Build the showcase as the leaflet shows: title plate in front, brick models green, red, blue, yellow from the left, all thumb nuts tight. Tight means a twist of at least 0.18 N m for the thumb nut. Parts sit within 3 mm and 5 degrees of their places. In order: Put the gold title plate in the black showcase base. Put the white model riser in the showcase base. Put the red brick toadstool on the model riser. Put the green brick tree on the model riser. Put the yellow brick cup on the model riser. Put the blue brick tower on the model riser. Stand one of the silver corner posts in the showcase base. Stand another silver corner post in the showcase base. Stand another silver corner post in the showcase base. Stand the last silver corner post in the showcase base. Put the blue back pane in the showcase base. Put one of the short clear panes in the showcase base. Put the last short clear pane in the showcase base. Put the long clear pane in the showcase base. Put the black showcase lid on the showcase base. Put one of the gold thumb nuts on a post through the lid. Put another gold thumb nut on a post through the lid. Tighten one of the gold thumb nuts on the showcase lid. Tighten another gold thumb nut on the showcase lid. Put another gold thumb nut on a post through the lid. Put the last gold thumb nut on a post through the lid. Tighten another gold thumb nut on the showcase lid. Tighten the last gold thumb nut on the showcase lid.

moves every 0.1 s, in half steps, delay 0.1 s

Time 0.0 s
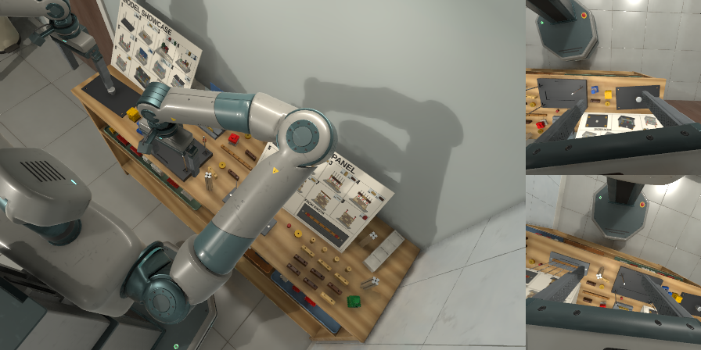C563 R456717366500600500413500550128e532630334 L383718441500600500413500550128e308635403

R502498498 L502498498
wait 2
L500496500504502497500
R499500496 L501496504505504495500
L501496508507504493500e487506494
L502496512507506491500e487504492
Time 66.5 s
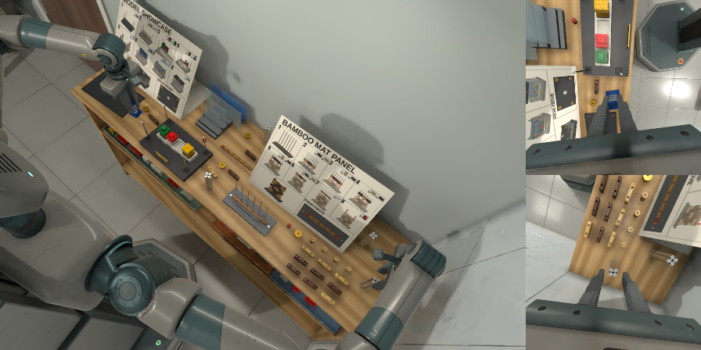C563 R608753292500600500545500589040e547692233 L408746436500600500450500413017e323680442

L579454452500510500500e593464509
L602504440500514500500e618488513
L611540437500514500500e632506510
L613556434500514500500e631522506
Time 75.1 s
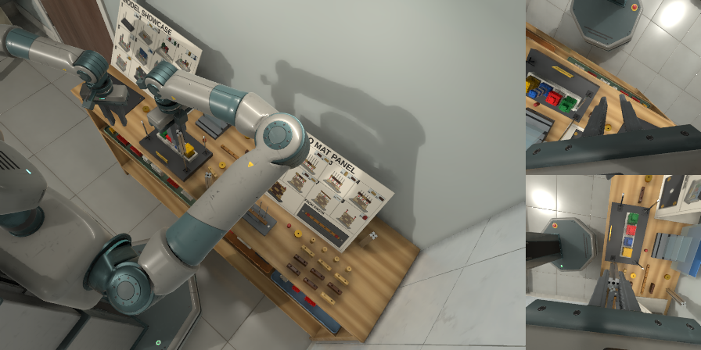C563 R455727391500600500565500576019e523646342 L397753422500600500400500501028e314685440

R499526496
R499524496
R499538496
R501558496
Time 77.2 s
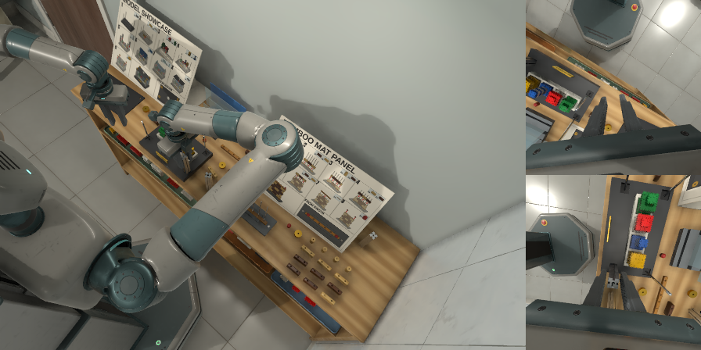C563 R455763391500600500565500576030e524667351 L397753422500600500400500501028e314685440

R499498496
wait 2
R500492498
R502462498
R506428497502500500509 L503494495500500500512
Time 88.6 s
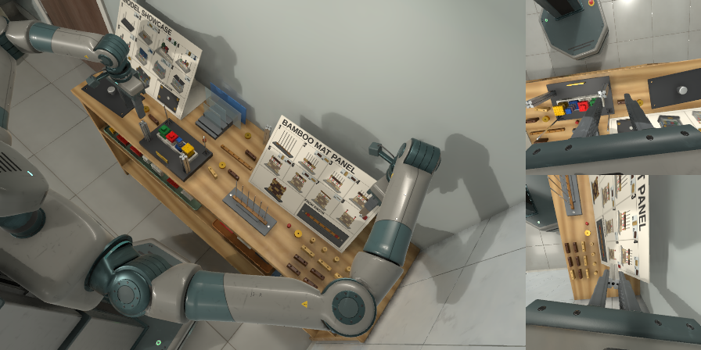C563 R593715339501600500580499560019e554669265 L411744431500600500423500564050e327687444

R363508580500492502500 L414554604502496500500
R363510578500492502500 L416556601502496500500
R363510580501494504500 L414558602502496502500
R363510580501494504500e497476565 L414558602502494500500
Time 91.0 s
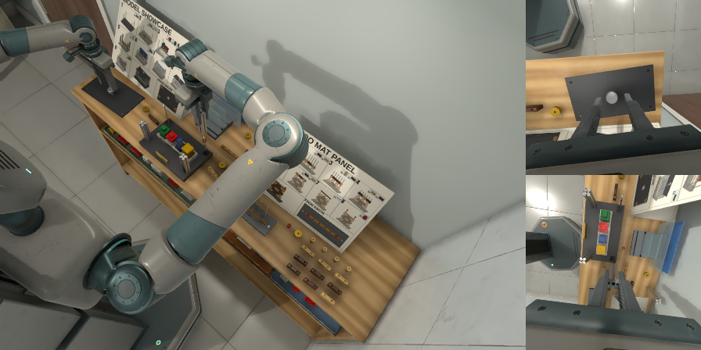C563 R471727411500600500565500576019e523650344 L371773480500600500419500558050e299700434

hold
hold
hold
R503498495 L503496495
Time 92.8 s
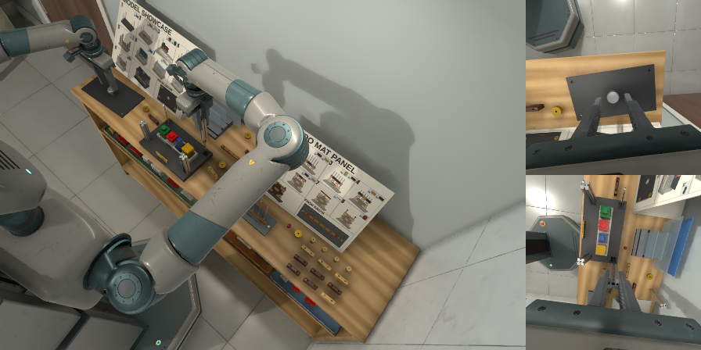C563 R471736410500600500565500576019e524654345 L372773479500600500419500558050e299700435

R502582498
R499582496
R499576496
R502570498e499538516
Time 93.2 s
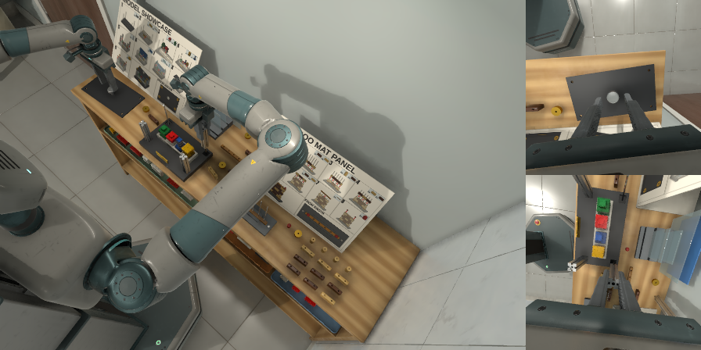C563 R471750410500600500565500576019e526662348 L372773479500600500419500558050e299700435

R502556498
R502540498
R500522498
hold
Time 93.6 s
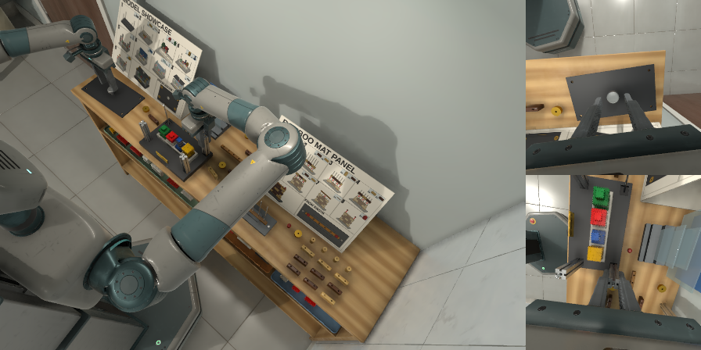C563 R471761410500600500565500576019e526668350 L372773479500600500419500558050e299700435

hold
hold
R500498498500500500515
R499498496500500500511
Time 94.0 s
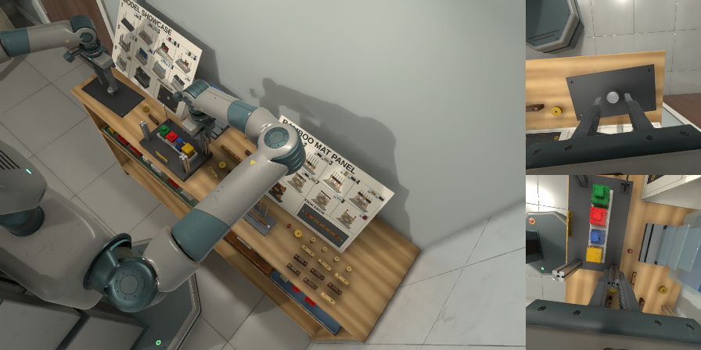C563 R471763410500600500565500576019e526669350 L372773479500600500419500558050e299700435

hold
hold
R502492498
R502462498
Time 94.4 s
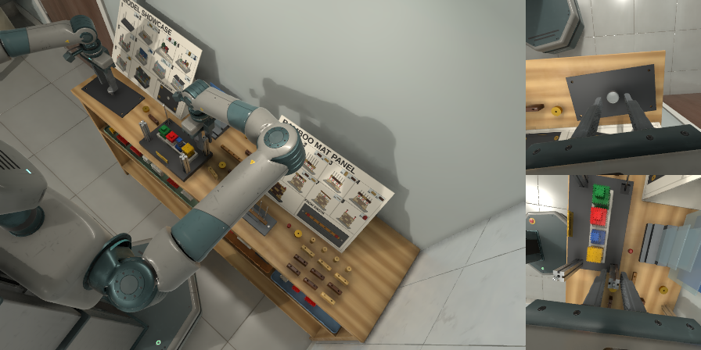C563 R471763410500600500565500576030e526669350 L372773479500600500419500558050e299700435

R504424499500498498516
R516388501497490494500
R537378506494480491500
R578410517489466486500
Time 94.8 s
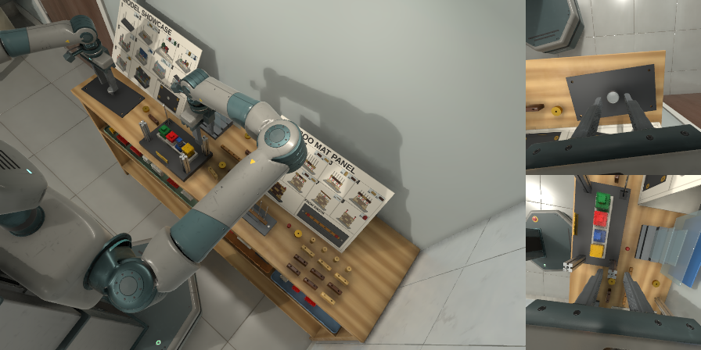C563 R472749410502600499562500578046e525663349 L372773479500600500419500558050e299700435

R619454531487456480500e492486501
R644496539486448474500 L502498498
R655516543487446472500
R655526543489444469500
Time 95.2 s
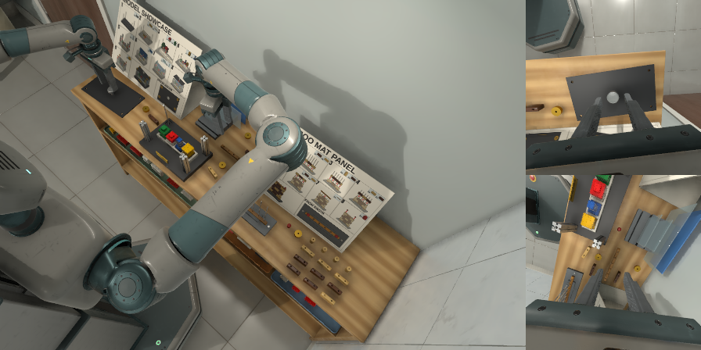C563 R489741415512599494543500590046e524658347 L372773479500600500419500558050e299700435

R655526543493444469500
R645528541497448468500
R628528537499454472500
R596530529500466478500
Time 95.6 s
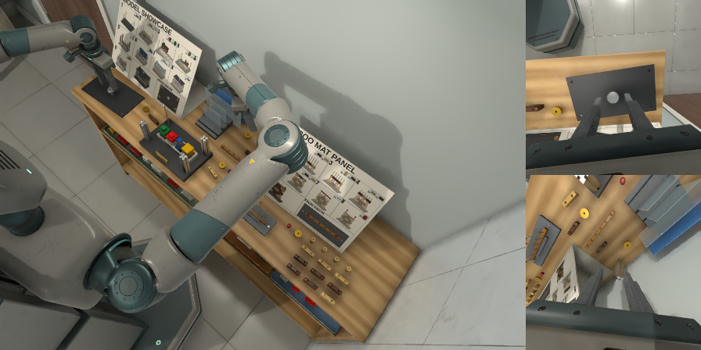C563 R515746423531595496512500599046e526663348 L372773479500600500419500558050e299700435

R564528520500476486500
R532522509501486492500
R515510504
hold
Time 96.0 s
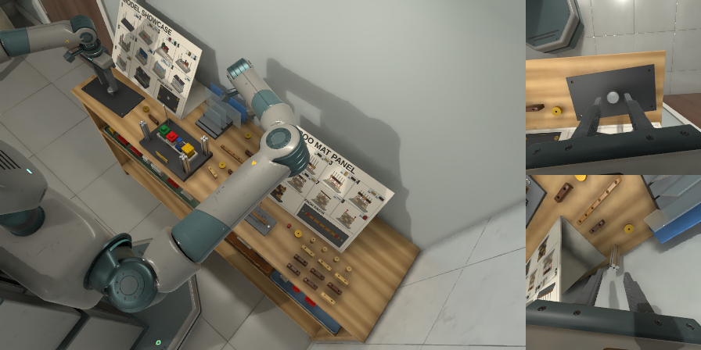C563 R528751428540592501495501600046e527666348 L372773479500600500419500558050e299700435

hold
hold
R499524496500498500500e495510509
R499550496500496500500
R499566494
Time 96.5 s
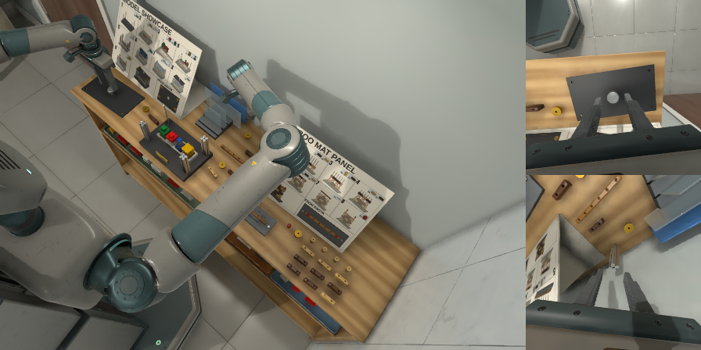C563 R529752428541591502494500600046e527667348 L372773479500600500419500558050e299700435

R499564496
R499552496
R500538498
R499522496
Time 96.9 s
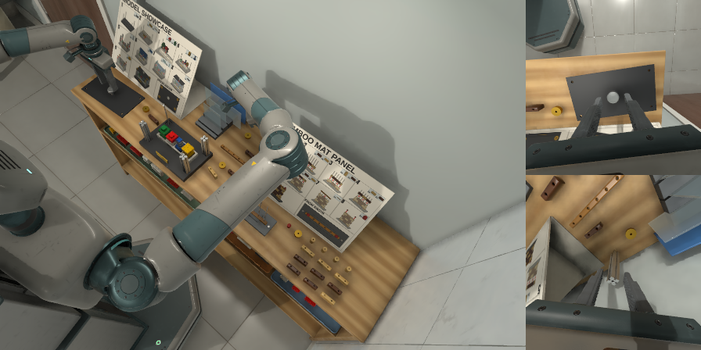C563 R528763428541591503492500600046e527672350 L372773479500600500419500558050e299700435

hold
hold
hold
R502498498500500500469
hold
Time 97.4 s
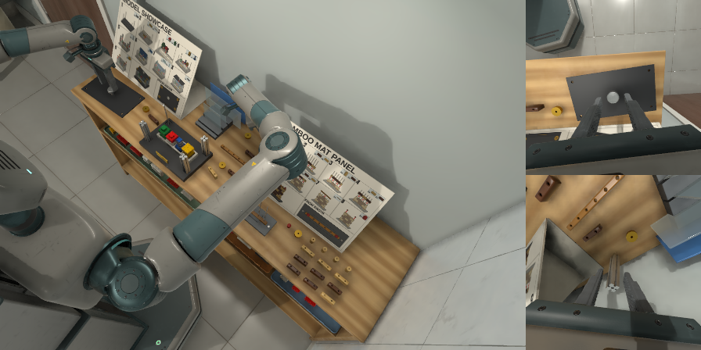C563 R528766427541591503492500600046e528674350 L372773479500600500419500558050e299700435

hold
hold
hold
R500498498502500500495
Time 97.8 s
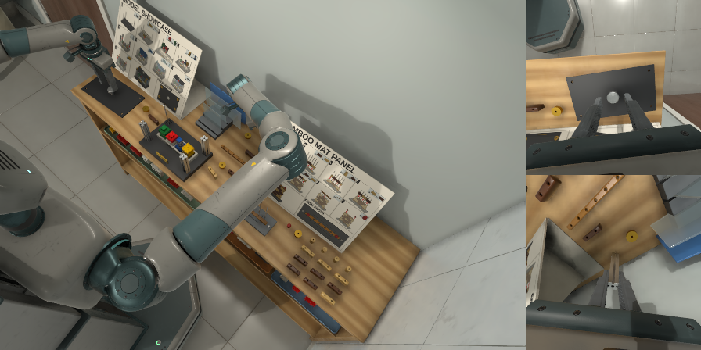C563 R528766427541591502492501600019e527674350 L372773479500600500419500558050e299700435

hold
hold
hold
R502462498
R498424498500498500500
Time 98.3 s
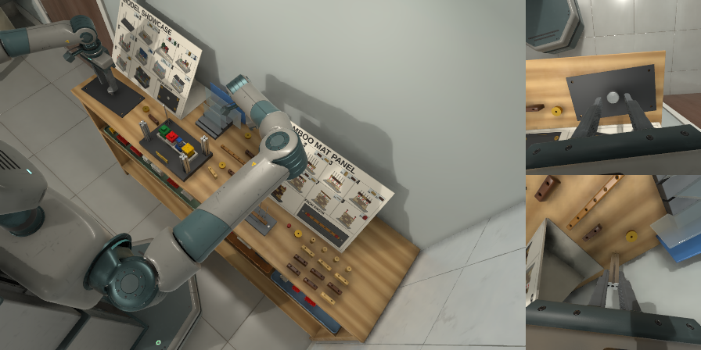C563 R528766428541591503492500600019e528674350 L372773479500600500419500558050e299700435

R478388502500490500500
R452380504500482500500
R416396510500474500500
R387422515500470500500e459450521
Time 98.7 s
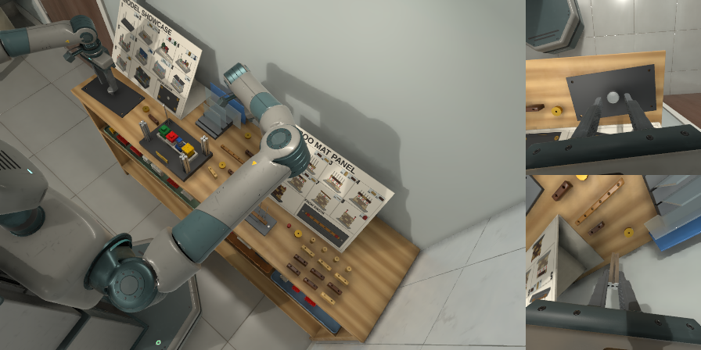C563 R525751428541591505487500599019e527665348 L372773479500600500419500558050e299700435

R365446519500468500500e447460535
R358458522500468500500e440466542
R353464521498468500500
R355466518500466500500
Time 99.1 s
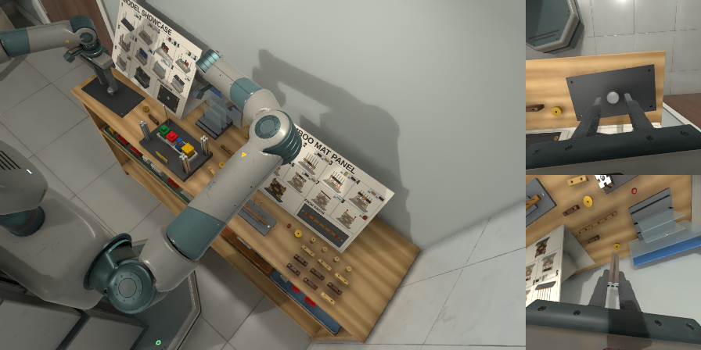C563 R504739432539591513469500595019e519656352 L372773479500600500419500558050e299700435

R355466520500466500500
R355464520500466502500
R353464521500468502500
R353464519500468502500
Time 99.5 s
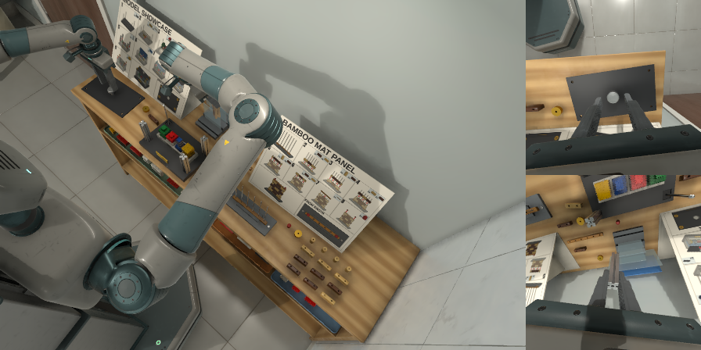C563 R478734436536591520451500587019e508652359 L372773479500600500419500558050e299700435

R353466519500466500500
R355466520500466500500e411484539
R363470517500468500500
R379476514502472502500
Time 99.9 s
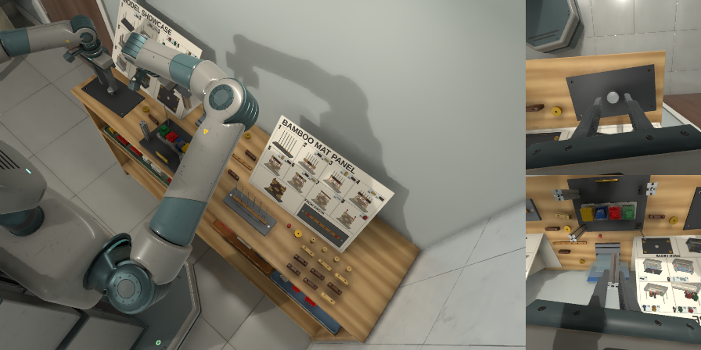C563 R453728439531591526434501575019e494649366 L372773479500600500419500558050e299700435

R408488509502480502500
R438498506502486502500
R468502503
hold
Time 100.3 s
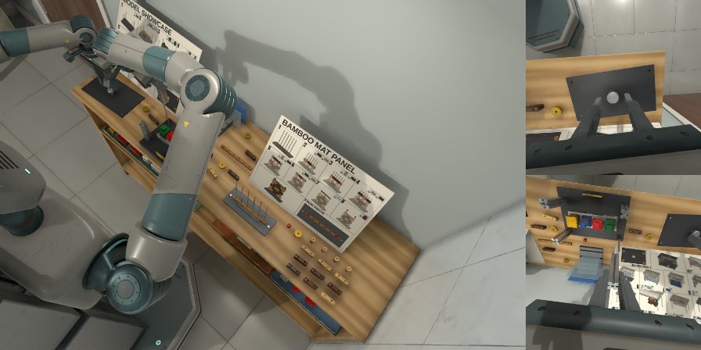C563 R435726442527591531425500566019e483648370 L372773479500600500419500558050e300700435

hold
R499498496500500500500
hold
R499500496
R502508498
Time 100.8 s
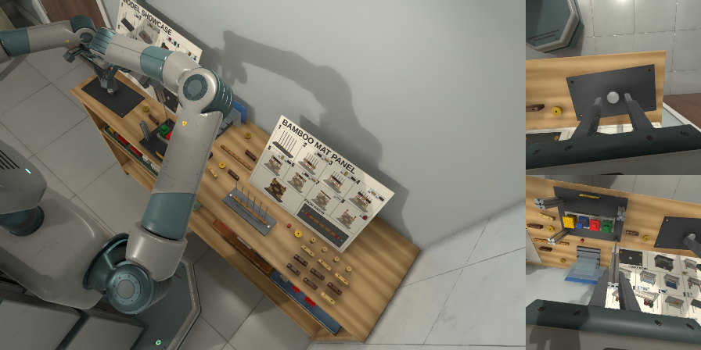C563 R433726442527591531424500565019e482648370 L372773479500600500419500558050e299700435

R502518498
R502520498
R502520498
R502536498
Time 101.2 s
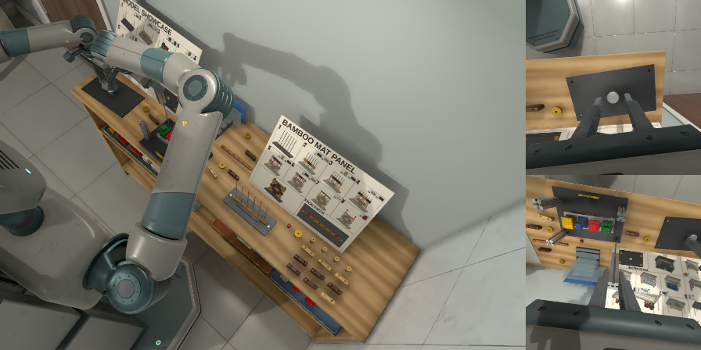C563 R433729442527591531424500565019e482650371 L372773479500600500419500558050e299700435

R502558498
R501574496
R501600496
R504612501494498501506
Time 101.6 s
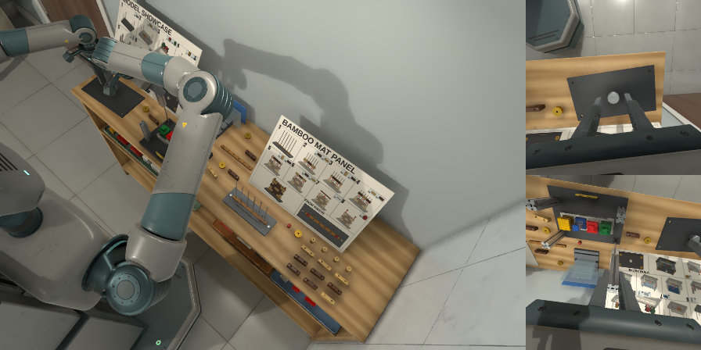C563 R432734442527590533424499565020e482653372 L372772479500600500419500558050e300700435

R500600500496498503504
R499582494
R499570492
R499558492
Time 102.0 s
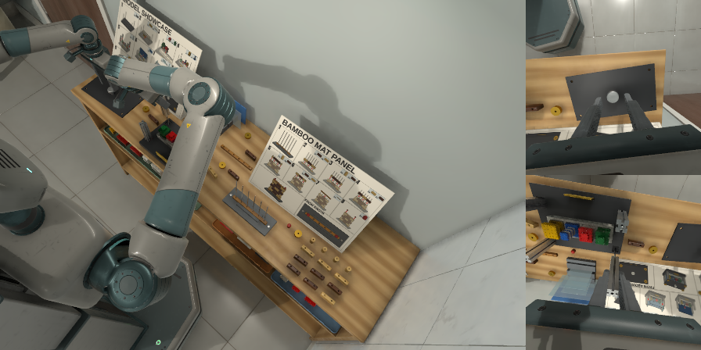C563 R433752443526592531424500564019e483663376 L372773480500600500419500558050e300700435

R497546492
R495528493
hold
hold
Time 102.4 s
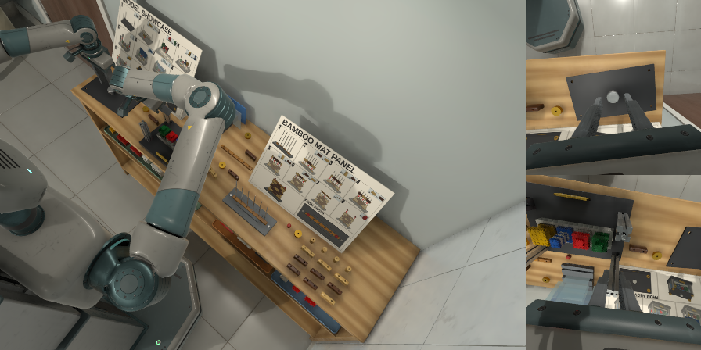C563 R434760443526592531424500564019e483668377 L372773479500600500419500558050e299700435

hold
hold
R499498496
R502500498500500500500
R502508498
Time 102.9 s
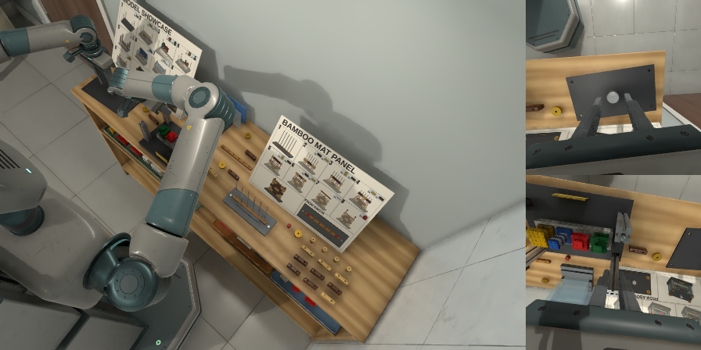C563 R433761443526592531423500564019e482669378 L372773479500600500419500558050e299700435

R502518498
R502522498
R502524498
hold
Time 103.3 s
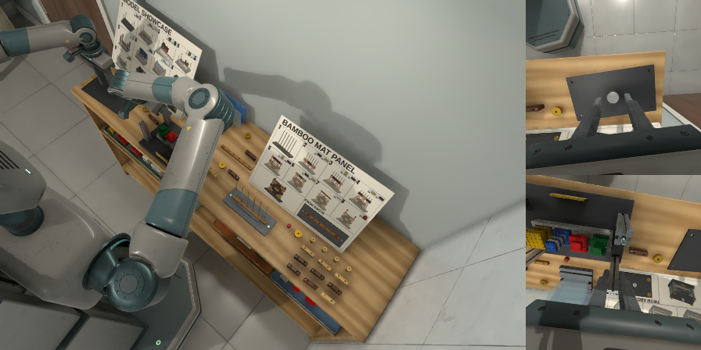C563 R433764443526592531423500564019e482670378 L372773479500600500419500558050e299700435

R502506498
hold
hold
R502500498500500500514
R502500498500500500511
